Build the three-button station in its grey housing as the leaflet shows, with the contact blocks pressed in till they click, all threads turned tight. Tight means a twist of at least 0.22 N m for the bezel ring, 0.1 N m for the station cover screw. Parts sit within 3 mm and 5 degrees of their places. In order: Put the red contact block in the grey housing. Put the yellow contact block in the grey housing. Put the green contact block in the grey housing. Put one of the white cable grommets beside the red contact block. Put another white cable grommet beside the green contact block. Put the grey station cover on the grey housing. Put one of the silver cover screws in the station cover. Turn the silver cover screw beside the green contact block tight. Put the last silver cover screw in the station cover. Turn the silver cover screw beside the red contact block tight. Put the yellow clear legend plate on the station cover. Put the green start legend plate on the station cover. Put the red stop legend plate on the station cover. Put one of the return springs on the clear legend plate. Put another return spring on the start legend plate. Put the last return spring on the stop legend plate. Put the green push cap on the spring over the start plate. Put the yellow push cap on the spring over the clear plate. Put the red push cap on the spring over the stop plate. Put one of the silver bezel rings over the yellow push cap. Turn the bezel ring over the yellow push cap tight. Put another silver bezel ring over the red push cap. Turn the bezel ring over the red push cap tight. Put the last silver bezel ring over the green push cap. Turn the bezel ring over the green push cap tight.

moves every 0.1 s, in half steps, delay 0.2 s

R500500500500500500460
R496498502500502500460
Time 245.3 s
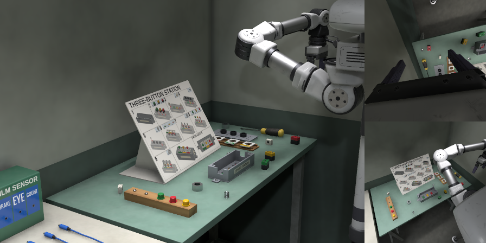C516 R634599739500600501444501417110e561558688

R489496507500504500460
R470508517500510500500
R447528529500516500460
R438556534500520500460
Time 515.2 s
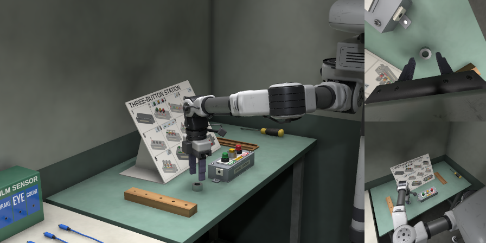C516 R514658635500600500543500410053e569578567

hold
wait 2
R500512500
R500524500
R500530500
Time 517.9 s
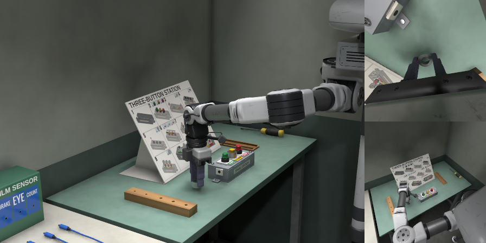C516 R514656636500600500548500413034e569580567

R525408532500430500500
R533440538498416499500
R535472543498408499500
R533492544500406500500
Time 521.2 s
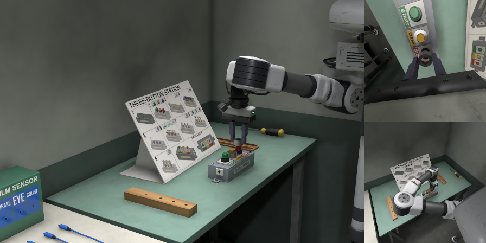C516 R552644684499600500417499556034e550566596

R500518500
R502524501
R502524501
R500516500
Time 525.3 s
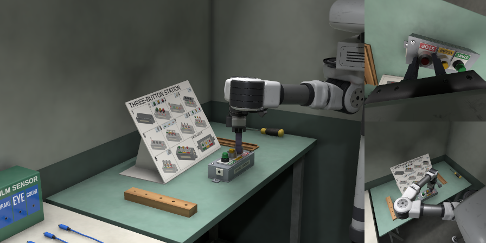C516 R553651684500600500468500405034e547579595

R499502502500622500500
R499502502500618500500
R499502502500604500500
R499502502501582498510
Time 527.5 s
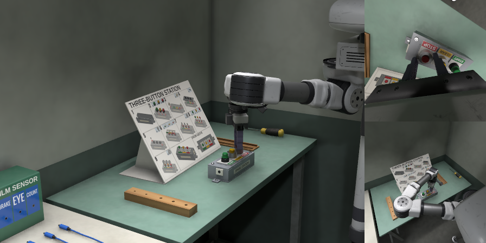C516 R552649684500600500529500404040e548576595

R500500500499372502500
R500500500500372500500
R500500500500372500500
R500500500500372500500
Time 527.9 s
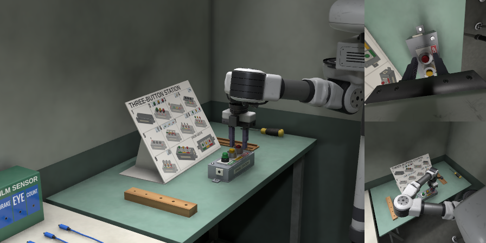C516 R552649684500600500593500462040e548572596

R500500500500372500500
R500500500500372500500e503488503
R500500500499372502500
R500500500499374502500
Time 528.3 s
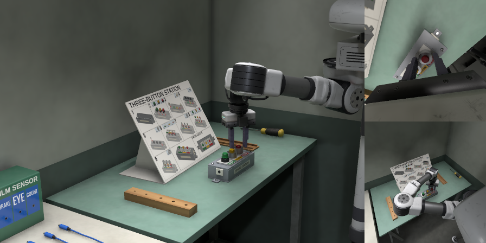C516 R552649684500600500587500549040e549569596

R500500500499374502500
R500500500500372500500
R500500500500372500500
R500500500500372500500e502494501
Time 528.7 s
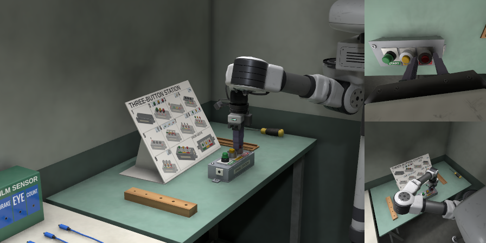C516 R552649684500600500517500599040e549564598

R500500500499372502500e495518496
R500500500499376502500
R500506500500390500500
R500510500500410500484e499496504
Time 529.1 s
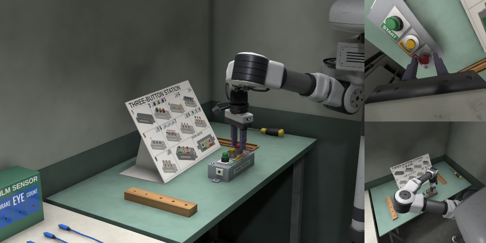C516 R552649684500600500433500575040e549565597

R500508500500446500500
R500504500
hold
R500500500500500500500
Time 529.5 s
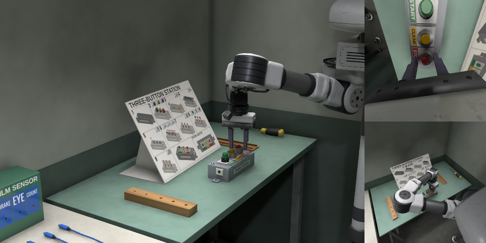C516 R552650684500600500405500531040e549564598

hold
R500500500500506500500
R500500500500534500500
R500500500500566500500
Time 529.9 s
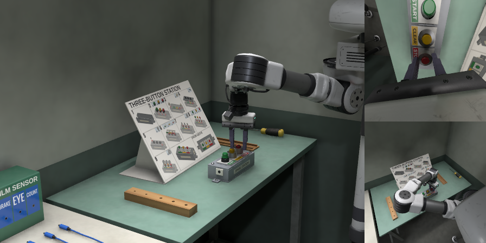C516 R552650684500600500405500531033e549564598

R499500502500596500500
R499500502501616498500
R499500502501626498500
R499500502501628498500
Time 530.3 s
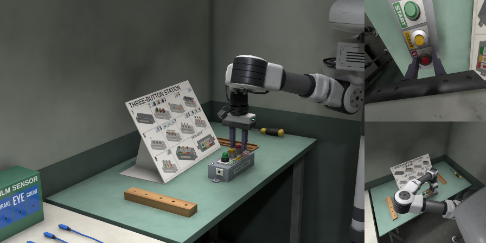C516 R552650684500600500432500573033e549567597

R499500502500628500500
R499500502502628501500
R499500502503628500500e498522493
R499500502501628498500
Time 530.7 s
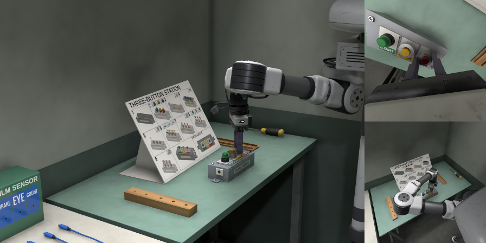C516 R552650684500600500515500599033e548570597

R499500502501628498500
R499500502501628498500
R499500502501628498500
R499500502503628497500
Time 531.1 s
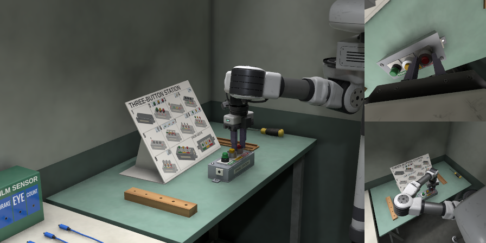C516 R552650684500600499586501550033e548573596

R499500502503626497500
R499500502503626497500
R499500502501628498500e498520499
R499500502501628498500
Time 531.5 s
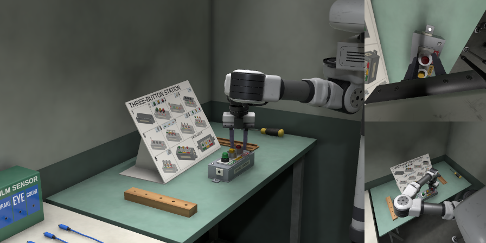C516 R552650684500600500589500454033e548575595

R499500502500628500500
R499500502500628500500
R499500502500628500500
R499500502500628500500
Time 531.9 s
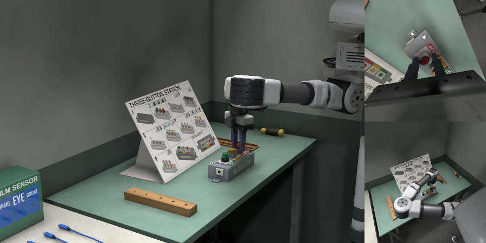C516 R552650684500600500530500405033e547578595

R499500502500628500500
R499500502500628500500
R499500502501626498500e499514502
R499500502501624498500
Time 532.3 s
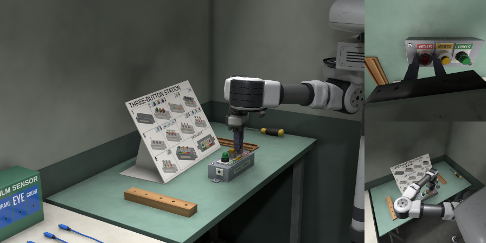C516 R552650684500600500444500417033e547579595

R499500502501612498500
R499500502501592498510
R499500502501554498506
hold
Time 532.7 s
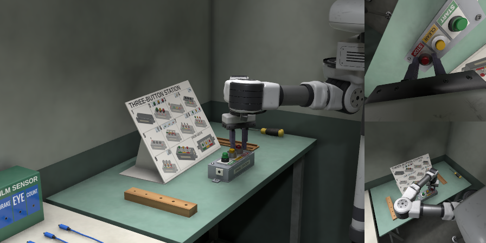C516 R552651684500600499400500491033e547581595

hold
hold
R501500498500500500500
hold
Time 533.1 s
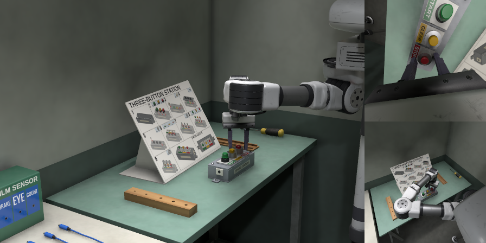C516 R552651684500600500400500500039e547581595

hold
hold
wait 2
R500492500500466500500
R500486500500432500500
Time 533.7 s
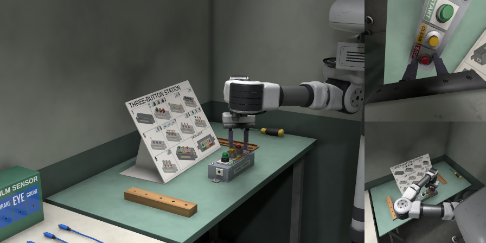C516 R552650684500600500400500498039e547581595

R500488500500400500500
R500496500500384500500
R500500500499374502500e500494500
R500500500499372502500
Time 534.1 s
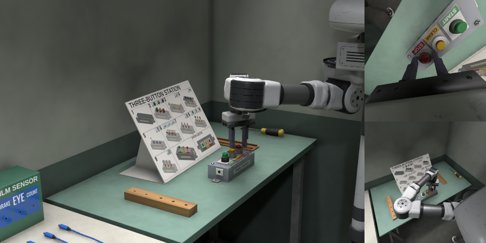C516 R552649684500600500426500433039e547579594

R500500500500372500500
R500500500500372500500
R500500500500372500500
R500500500500374500500
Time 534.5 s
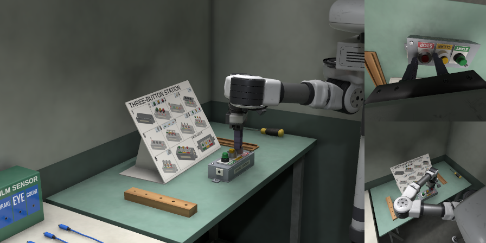C516 R552649684500600500495500400039e548577595

R500500500500374500500
R500500500500372500500
R500500500500372500500
R500500500499372502500
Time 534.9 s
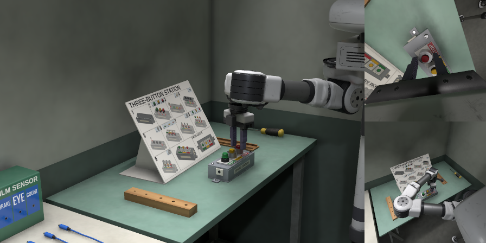C516 R552649684500600500575500434039e548574595

R500500500499372502500
R502500501500372500500e502490501
R500500500500372500500
R500500500500374500500
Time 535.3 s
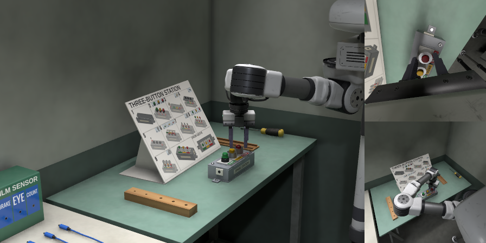C516 R552649684500600500596500528039e548570596

R500500500500374500500
R500500500500372500500
R498500499499372502500
R500500500499372502500
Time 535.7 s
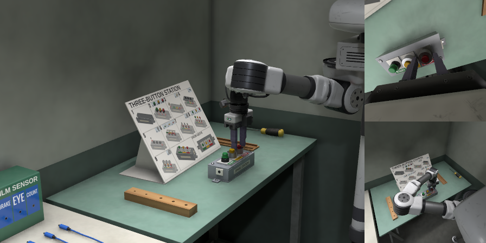C516 R552649684500600500538500592039e549567596

R500500500500372500500
R500500500500372500500e502494501
R498500499500372500500e497520495
R500502500500376500500
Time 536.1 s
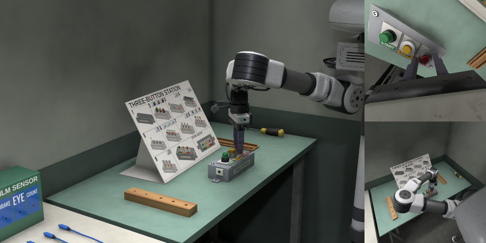C516 R552649684500600500462500592039e550563598

R500508500500390500500e499502502
R500512500497410500485e497496510
R502510501498446499500
hold
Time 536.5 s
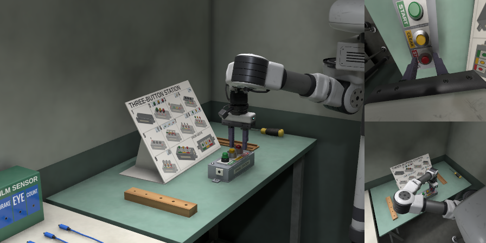C516 R552650684500600500408500540039e549564598

R501500498500496500500
hold
hold
R498500499500506500500
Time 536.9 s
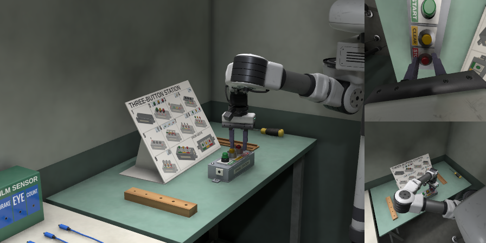C516 R553651684500600500405500530034e549565598

R498500499500534500500
R500500500502568501500
R500500500502598501500
R500500500502618501500
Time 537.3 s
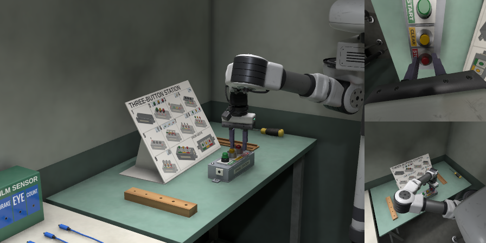C516 R553651684500600500414500551034e549565598

R498500499502626501500
R498500499503628500500
R500500500501628498500
R500500500501628498500
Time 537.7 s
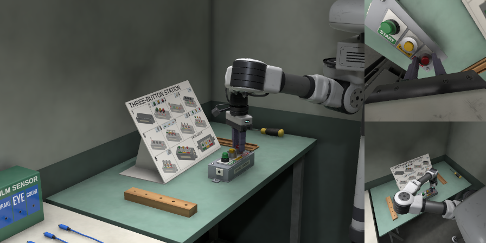C516 R553651684500600500482500598034e548568597

R500500500503626500500e499520492
R500500500503626500500
R500500500501628498500
R500500500501628498500
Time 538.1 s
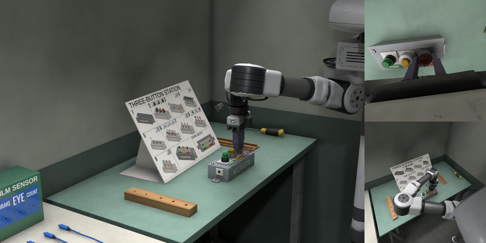C516 R552651684499600500565501576034e548571596

R500500500503628497500
R500500500503628497500
R500500500500628497500
R500500500500628497500e497520500
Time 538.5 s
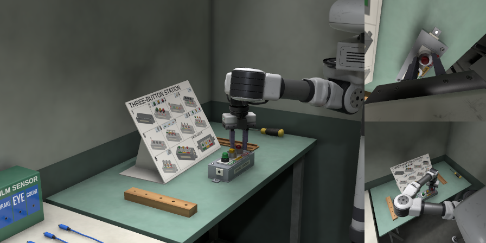C516 R552651684499600500600501497034e548574595

R500500500500628497500
R500500500500628497500
R500500500498628499500
R500500500498628499500
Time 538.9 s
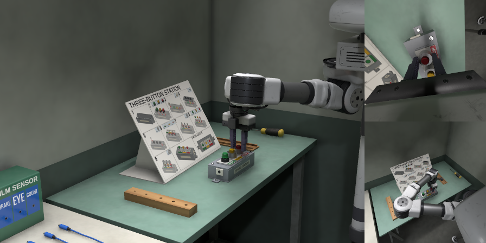C516 R552651684500600501560501420034e548577595

R500500500498628499500
R500500500498628499500
R500500500500628500500
R500500500500626500500
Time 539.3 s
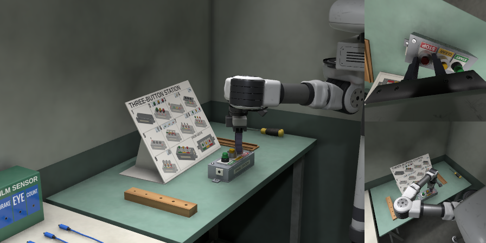C516 R552651684500600500464500407034e547579595

R500500500500628500500e498512499
R500500500500626500500
R500500500500612500500
R500500500500590500510
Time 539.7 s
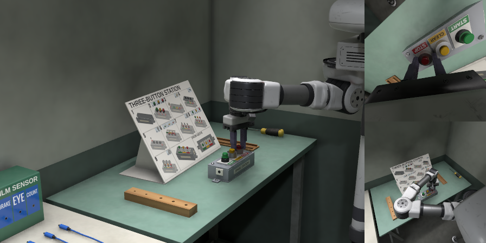C516 R552651684500600500409500459034e547580595

R500500500500554500506
hold
hold
hold
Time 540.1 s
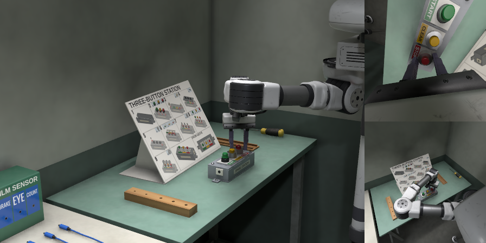C516 R552651684500600500400500500044e547581595

hold
hold
hold
R500492500500474500500
R500484500500444500500
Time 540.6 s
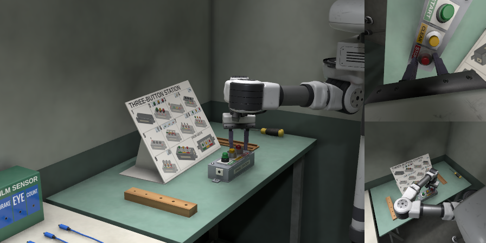C516 R552651684500600500400500500040e547581595

R500486500500414500500
R500494500500396500500
R500500500500388500500
R500500500500386500500
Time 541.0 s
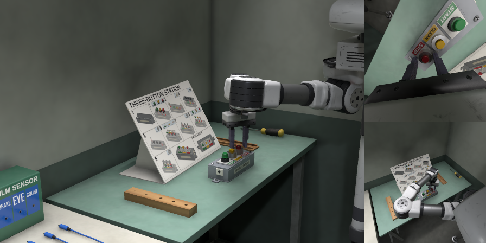C516 R552649684500600500420500440040e547578595

R500500500500386500500
R500500500500386500500e501494498
R500500500500386500500
R500502500500388500500
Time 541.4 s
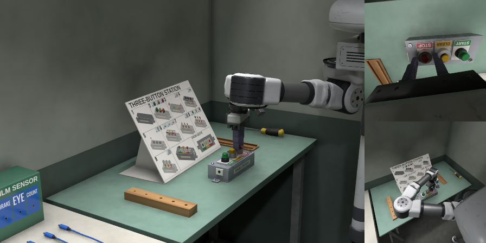C516 R552649684500600500477500403040e548576595

R500512500500402500500
R500520500500424500484
R500516500500456500500
hold
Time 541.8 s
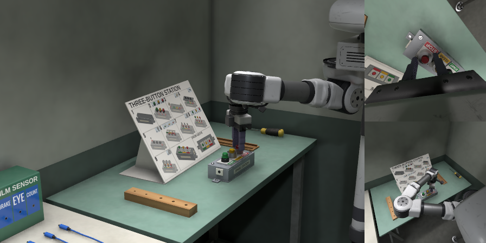C516 R552651684500600500547500412040e548575595

hold
hold
hold
R500500500500504500500
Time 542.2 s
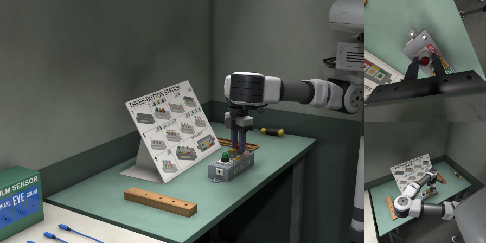C516 R552652684500600500550500413033e548576595

R500500500500526500500
R500500500500556500500
R500500500500584500500
R500500500500602500500
R500500500500612500500
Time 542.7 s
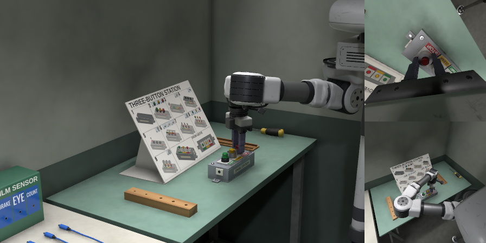C516 R552652684500600500526500404033e547576595

R500500500501616498500e500512497
R500500500501616498500
R500500500501616498500
R500500500500616500500
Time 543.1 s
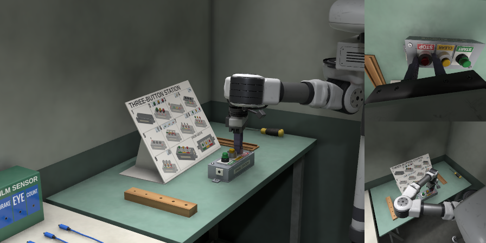C516 R552652684500600500451500413033e547578595

R500500500500612500500
R500500500500600500500
R500500500500580500500
R500500500500548500500
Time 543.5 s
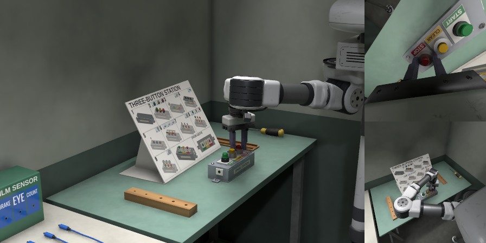C516 R552652684500600500402500479034e547579595

R500500500500522500500
hold
hold
R500500500500502500510
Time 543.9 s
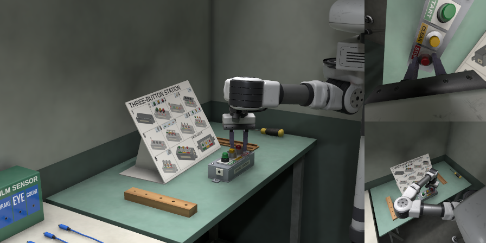C516 R552652684500600500400500500034e547579595

R500500500500502500506
hold
hold
hold
hold
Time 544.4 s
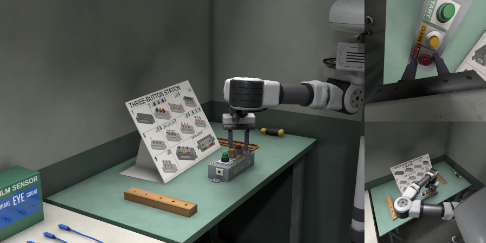C516 R552652684500600500400500500044e547579595

hold
hold
R500490500
R500480500
R499474507500498500500
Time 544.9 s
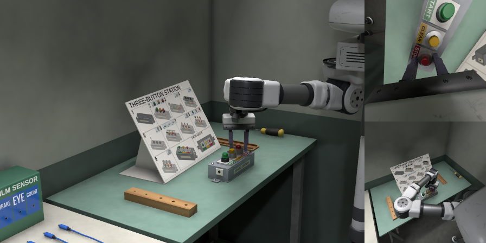C516 R552651684500600500400500501040e547579595

R499478520500492500513
R501486551503480500500
R501494582504470501500
R502500612504458501500
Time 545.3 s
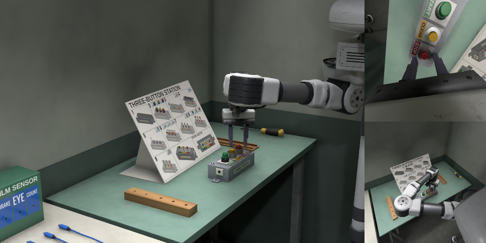C516 R552647689500600500400500494040e546577599

R500502631506452502500e465508622
R496502638506448502500e472512629
R493500638506448502500
R490500638506446502500
